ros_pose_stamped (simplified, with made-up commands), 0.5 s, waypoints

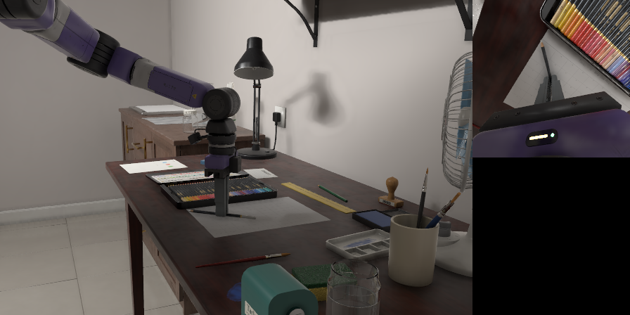R 522 406 14, 0 0 -100, -8 100 0, 6. Camera 963 -590 375, -37 91 -21, 93 38 0
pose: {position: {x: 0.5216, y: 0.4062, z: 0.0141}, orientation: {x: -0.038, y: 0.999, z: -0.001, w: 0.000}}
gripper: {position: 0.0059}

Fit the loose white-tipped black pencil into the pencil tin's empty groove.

pose: {position: {x: 0.4781, y: 0.4239, z: 0.0611}, orientation: {x: 0.066, y: 0.998, z: 0.000, w: 0.001}}
gripper: {position: 0.0000}
